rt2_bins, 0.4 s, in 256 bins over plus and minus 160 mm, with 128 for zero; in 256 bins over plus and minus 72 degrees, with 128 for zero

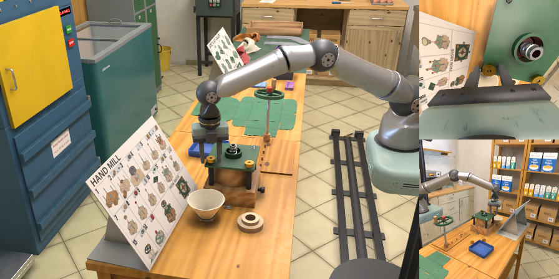R 657 300 162, 0 0 -100, -94 -33 0, 42. Base. Camera 382 1473 851, 20 -87 -46, -98 -22 -2

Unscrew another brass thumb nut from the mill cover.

0 128 128 128 128 128 109 255 128 128 128
